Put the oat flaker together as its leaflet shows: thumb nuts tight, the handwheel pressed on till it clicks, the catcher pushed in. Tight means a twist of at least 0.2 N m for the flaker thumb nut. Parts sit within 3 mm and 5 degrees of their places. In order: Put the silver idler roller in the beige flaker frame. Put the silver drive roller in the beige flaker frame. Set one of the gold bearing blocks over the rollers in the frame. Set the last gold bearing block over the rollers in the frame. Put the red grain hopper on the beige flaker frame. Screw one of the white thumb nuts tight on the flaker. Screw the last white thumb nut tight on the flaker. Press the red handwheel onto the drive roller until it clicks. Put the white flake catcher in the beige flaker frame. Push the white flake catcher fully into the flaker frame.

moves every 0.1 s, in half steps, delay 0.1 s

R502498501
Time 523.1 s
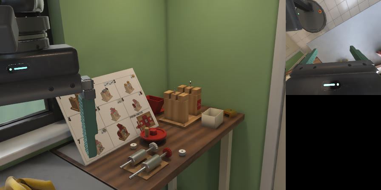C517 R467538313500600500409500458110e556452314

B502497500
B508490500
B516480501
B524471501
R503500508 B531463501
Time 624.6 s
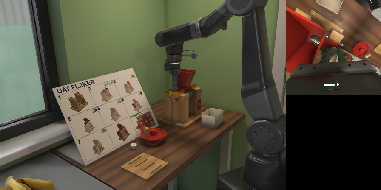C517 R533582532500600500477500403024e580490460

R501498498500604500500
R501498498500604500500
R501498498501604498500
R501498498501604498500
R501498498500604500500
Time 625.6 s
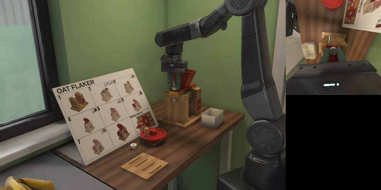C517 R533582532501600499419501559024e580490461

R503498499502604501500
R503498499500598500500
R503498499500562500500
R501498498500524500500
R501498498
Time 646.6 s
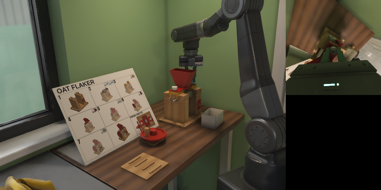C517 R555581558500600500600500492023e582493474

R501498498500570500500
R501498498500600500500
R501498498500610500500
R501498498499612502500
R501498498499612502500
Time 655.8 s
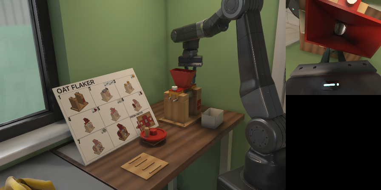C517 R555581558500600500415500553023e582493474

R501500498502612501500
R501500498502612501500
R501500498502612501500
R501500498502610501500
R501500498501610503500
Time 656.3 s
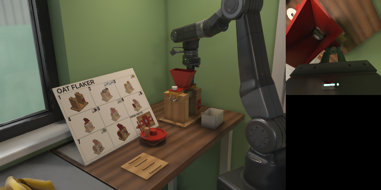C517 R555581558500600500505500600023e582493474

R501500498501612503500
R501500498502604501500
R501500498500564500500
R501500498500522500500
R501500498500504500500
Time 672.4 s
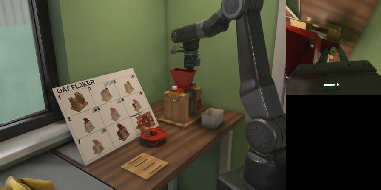C517 R555581558500600501535499594033e582493474

R501466498
R501464498
R502474496
R501488498
hold
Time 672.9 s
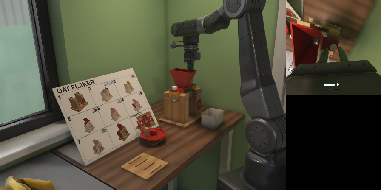C517 R555574558500600501535499594033e583492472

hold
hold
R501468498500500500519
R500436496500496500500
R493418486500482500500
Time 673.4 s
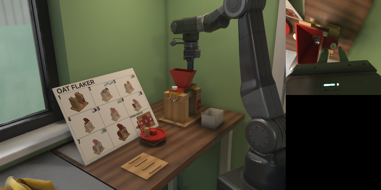C517 R555570558500600500535499594033e583492472

R484418476500468500500
R472438463500448500500
R465464449500430500500
R462486445498418499500
R460496445498412499500
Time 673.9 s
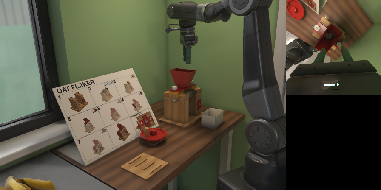C517 R548554547500600501481499598052e585490463

R459500442500412500500
R457500441500412500500
R460498440500412500500
R459498442497412501500
R459498442497412501500
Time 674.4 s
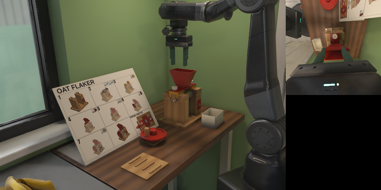C517 R536554532500600500414500550052e587488454

R458500444500412500500
R459500442500412500500
R459498442500412500500
R459498442500410500500
R459500442497410501500
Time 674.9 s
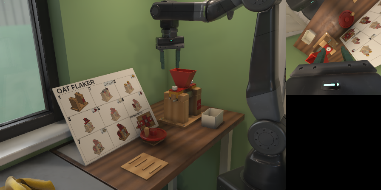C517 R524554516500600501405501468052e588487449

R459500442497412501500
R458498444500412500500
R458498444500412500500
R458500444500412500500
R460510445499416502500
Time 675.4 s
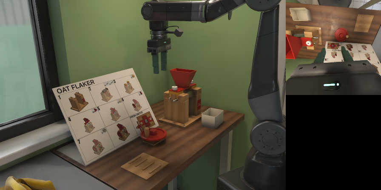C517 R514554502500600500453500412052e588487447

R465524449497424501500
R473550461498440499500
R481578473500458500500
R491600485499476502500
R498614495
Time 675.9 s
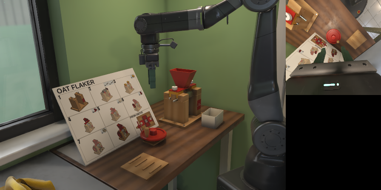C517 R505568491500600500509500400052e584488446

R500618500500498500500
R500614500
R503592499
R503568499
R503536499
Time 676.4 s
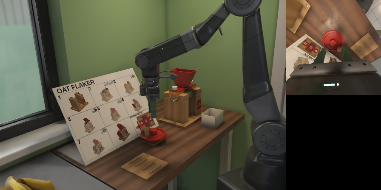C517 R505597491501600500511500401052e574490450

hold
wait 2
R502498501
hold
hold
R503500503
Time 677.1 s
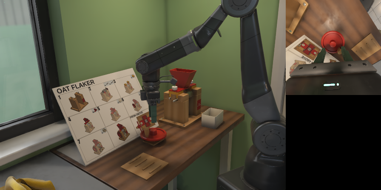C517 R505600491500600500511500401052e571491450

hold
hold
hold
R502522501
R501546503
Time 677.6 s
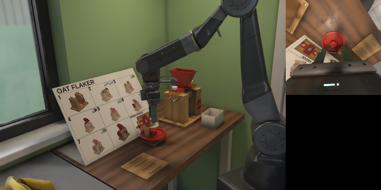C517 R505600491500600500511500401052e571491451

R499558502
R500556500501500503500
R503542499
R504528500
R502512501
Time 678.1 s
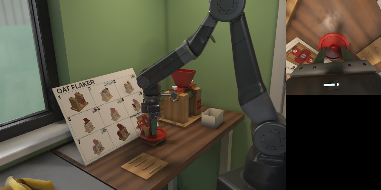C517 R505614491500600500511500401052e564493453

hold
hold
R502502501500500500460
R502502501500500500460
R502502501500500500460
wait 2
R502500501500500500509
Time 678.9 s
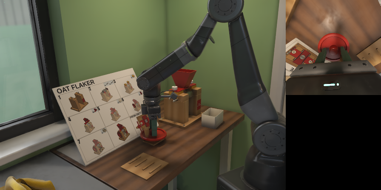C517 R505615491500600500511500401035e563494454

R502500501
hold
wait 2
R501500498500500500460
R499502497500500500460
R501502498500500500460
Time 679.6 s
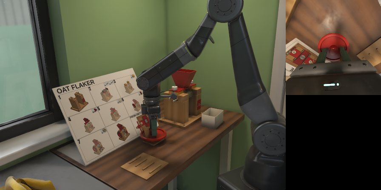C517 R505615491500600500511500401045e562494454

R501502498
R501502498499500502465
hold
hold
hold
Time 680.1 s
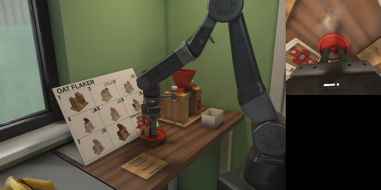C517 R505615491500600500511500401028e562494454

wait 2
R500480500
R500458500
R503446499
R503448499
R502468501
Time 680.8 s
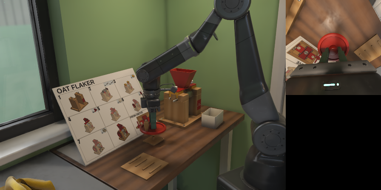C517 R505607491499600500511500401028e567492452

R502488501
hold
hold
hold
R508496507514500486500
R513494516530500474500
